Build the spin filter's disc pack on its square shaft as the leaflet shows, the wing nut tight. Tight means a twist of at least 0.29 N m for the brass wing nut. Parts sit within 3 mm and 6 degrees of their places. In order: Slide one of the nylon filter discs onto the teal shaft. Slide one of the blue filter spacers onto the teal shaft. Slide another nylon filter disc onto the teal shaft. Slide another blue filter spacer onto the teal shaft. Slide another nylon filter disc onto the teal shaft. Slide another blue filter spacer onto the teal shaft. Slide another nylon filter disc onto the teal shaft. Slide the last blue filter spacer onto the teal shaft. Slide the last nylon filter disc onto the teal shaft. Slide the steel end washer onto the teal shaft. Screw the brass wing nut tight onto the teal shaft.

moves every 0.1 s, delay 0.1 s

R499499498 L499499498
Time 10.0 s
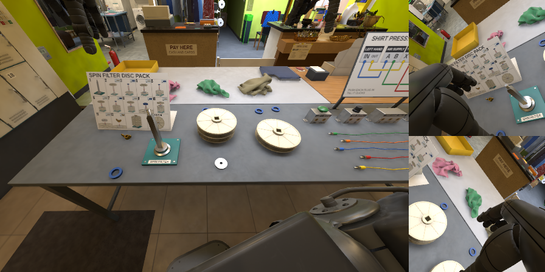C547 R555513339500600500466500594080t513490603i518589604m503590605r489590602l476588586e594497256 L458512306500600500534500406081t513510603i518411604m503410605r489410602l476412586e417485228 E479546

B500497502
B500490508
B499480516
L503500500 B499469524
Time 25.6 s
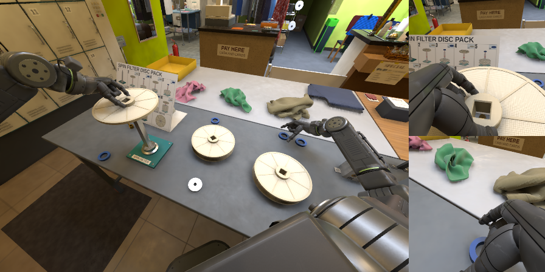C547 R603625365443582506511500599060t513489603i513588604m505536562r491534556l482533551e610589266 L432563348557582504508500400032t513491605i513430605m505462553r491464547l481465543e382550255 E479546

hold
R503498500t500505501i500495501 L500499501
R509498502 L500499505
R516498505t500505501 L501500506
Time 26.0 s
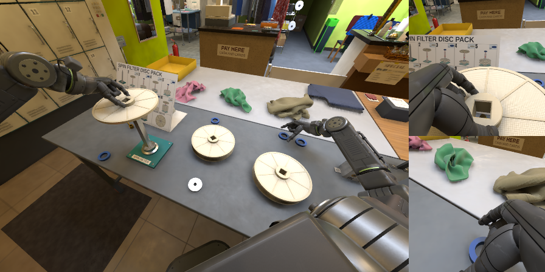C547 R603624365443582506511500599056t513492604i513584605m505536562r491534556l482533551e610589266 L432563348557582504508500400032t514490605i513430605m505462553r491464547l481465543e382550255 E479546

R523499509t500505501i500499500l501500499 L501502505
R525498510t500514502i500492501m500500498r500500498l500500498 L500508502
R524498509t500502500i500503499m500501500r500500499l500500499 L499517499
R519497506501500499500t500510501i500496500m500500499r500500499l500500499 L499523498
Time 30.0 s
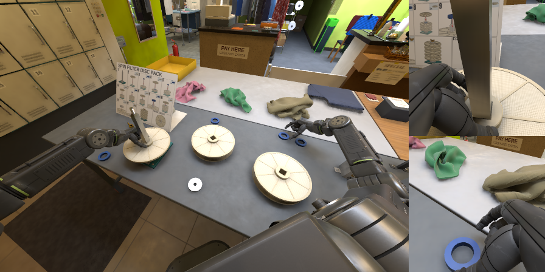C547 R610628370443582507511500599041t513502605i513575605m505537563r492534555l482533550e607589274 L432618350557582505508500400032t513491605i513431605m505462553r491464547l481465543e384575254 E479546

R493511499t500504500i500494500
Rt500503500i500495500
Rt500503500i500495500
Rt500504500i500495500
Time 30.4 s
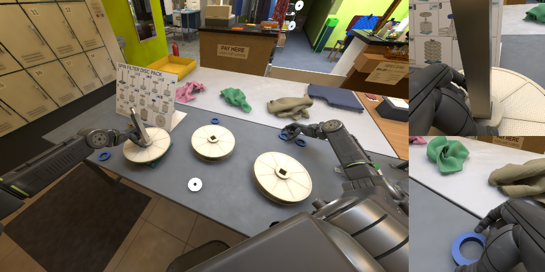C547 R607633370443582506511500599033t513507605i513567605m505537563r492534555l482533550e606592274 L432618350557582505508500400032t513491605i513431605m505462553r491464547l481465543e384575254 E479546

Rt500502500i500498500
Rt500508499i500492499m500500498r500500499l500500499
Rt500515499i501486498m500500497r500500497l501500498
Rt501517498i502484497
Rt501518498i502482497m500500497l501500498
Rt501518498m500500497r500500498l501500498
Rr500500498
Rm500500497r500500498l500500498
R499494498 Lt500491499i500509499
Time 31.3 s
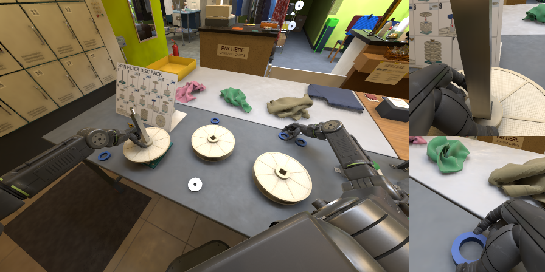C547 R607633370443582507511500599029t513509604i513564605m505537557r492533552l483533547e606592274 L432618350557582505508500400032t514491605i513431605m505462553r491464547l481465543e384575254 E479546

R497484498m500500498r500500498l500500498 L499500499t499500500i500501500
R489473497m500500498r500500498 Lt500501500i500499500
R476465495 Lt500501500i500498500
R461462493500498500500e512487486 L495496498t500501500i500498500
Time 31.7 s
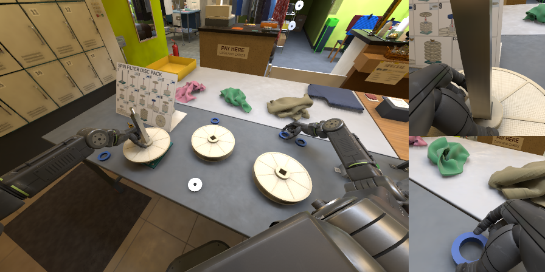C547 R606630370443582507511500599029t513509605i513564605m505537555r492533549l482533545e607591273 L432618350557582505508500400034t513493605i513430605m505462553r491464547l481465543e384575254 E479546

R447465492500496501500m500501498r500501499l500501499e510488488 L488489497t500502500i500497500
R437468491500493501500 L479481490t500509500i500491500m500501503r500502502l501502502
R432470490500491501500 L472475479t500510500i500490500m500501506r500502503l500501502
R430471489500490501500 L476477463t499508500m500502506r500502505l501502505
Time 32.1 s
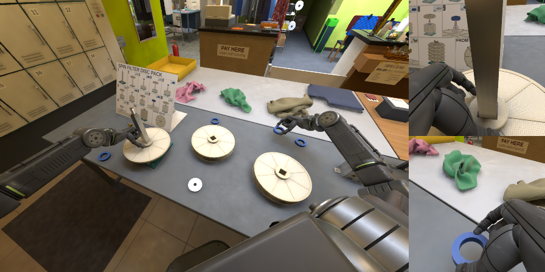C547 R592619368443582505508500600029t513509605i513564605m505538553r492534548l482534544e610587268 L429616349557582505509500400039t514496605i513425606m505463553r491464547l482465543e383574252 E479546

R429471489500489501500r500501499l500501499 L489485447m500500505r500501504l500501503e474486453
R429471489500489501500 L503494435m500500504l500500501
R430472489500489501500 L515502428r500500502l500500501
R430472490500490501500 L527506430r500500502
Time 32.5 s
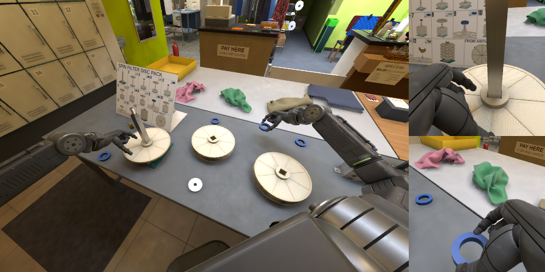C547 R570610366443582498497500600029t513509605i513564605m505538552r492535547l482535543e611584270 L423611336557582506509500400050t513504605i513418605m505464560r492467552l482467547e375570239 E479546

R430472490500490501500r499501500 L540508437
R430472490500490500500 L551508449r500500502l500500501
R431472490500490500500 L559507464l500500501
R431471491501490501500 L558506476l500500501
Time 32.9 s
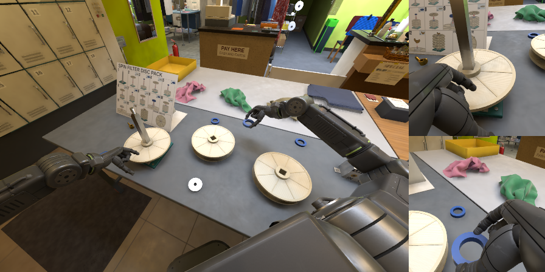C547 R548602363443582492486500599029t513509605i513564605m505538552r491535547l482535543e611578278 L433613316556582506509500400050t513504605i513418605m505464562r492467554l482467548e371570226 E479546

R431471491501490501500 L550504485500501499500l501500501
R430471491501490501500 L537502491
R429470490501490500500
R428470490500489500500e454509544 Ll500500501
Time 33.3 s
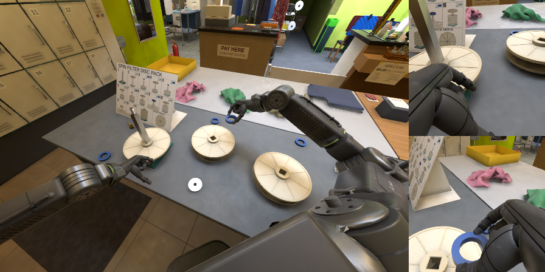C547 R526594361444582486476500597029t513509605i513564605m505538552r491536547l482535543e602582289 L449615310557582505509500400050t513504605i513418605m505464562r492467555l482467549e373575230 E479546

R428470490500489500500e454499543
R429471490500490500500e456489541
R430471490501490501500e457480539
R430471489501490501500e456475537
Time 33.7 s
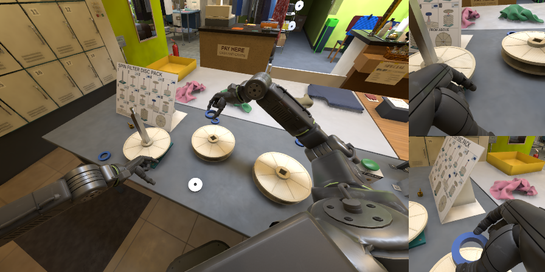C547 R504585358447582479465501594029t513509605i513564605m505538552r491536547l482535543e588583303 L452615309557582505508500400050t513504605i513418605m505464562r492467555l482467550e374576231 E479546

R431471490501490501500e453474534
R431472490500490500500e449473531
R431472490500490500500e445472528
R430472490500490500500e440474524
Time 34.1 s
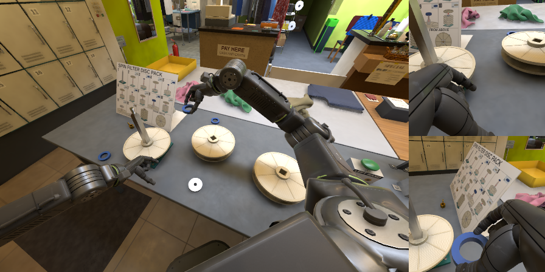C547 R482576356449582474455500589029t513509605i513564605m505538552r491536547l482535543e574575314 L452615309557582505508500400050t513504605i513418605m505464562r492467555l482467550e374576231 E479546

R430473490501491501500e438477519
R429476489501491501500e438472515
R428482489501491501500e437473510
R430490490501491501500
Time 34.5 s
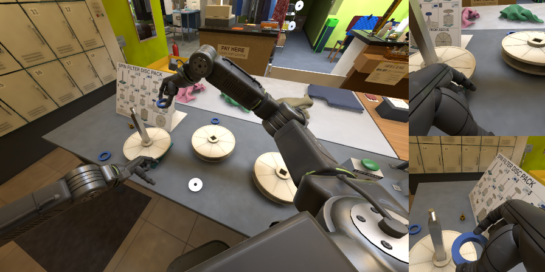C547 R460568353452582468445500584029t513509605i513564605m505538552r491536547l482535543e556567322 L452615309557582505508500400050t513504605i513418605m505464562r492467555l482467550e374576231 E479546

R435498491501493501500
R447505493500495501500
R462512494
R477512496
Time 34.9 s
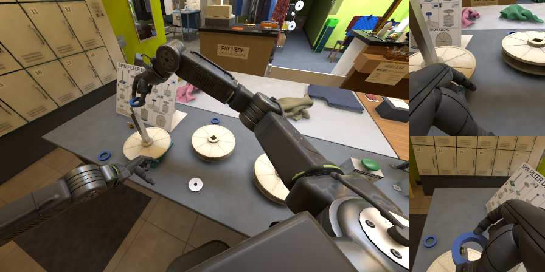C547 R439566351456582464438500578029t513509605i513564605m505538552r491536547l482535543e538561323 L452615309557582505508500400050t513504605i513418605m505464562r492467555l482467550e375576231 E479546

R489510498
hold
R500502500
hold
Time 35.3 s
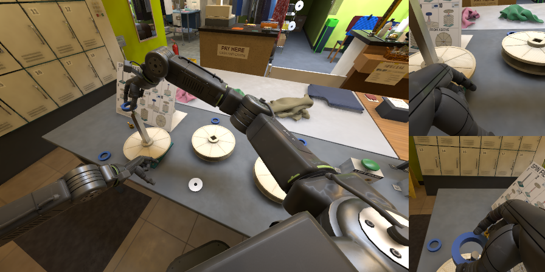C547 R433569350455582464437500578029t513509605i513564605m505538552r491536547l482535543e532562322 L452615309557582505508500400050t513504605i513418605m505464562r492467555l482467550e375576231 E479546

hold
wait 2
R503499499 L502500499
R504499500 L503500500
hold
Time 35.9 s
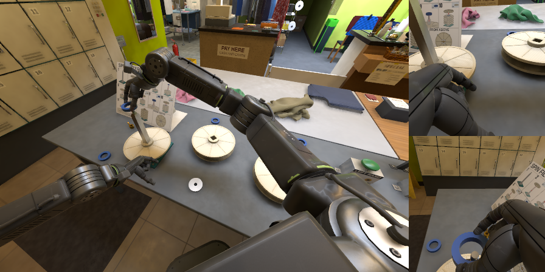C547 R433570350455582464437500578029t513509605i513564605m505538552r491536547l482535543e532563322 L452615309557582505508500400050t513504605i513418605m505464562r492467555l482467550e375576231 E479546

hold
hold
hold
R502501499
R502504500
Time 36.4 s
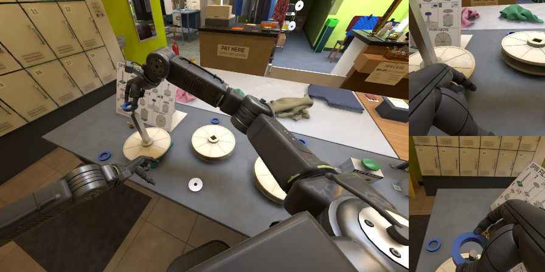C547 R433570351455582464437500578029t513509605i513564605m505538552r491536547l482535543e533563322 L452615309557582505508500400050t513504605i513418605m505464562r492467555l482467550e375576231 E479546

R502513500
R502521500
R502525500
R502524500
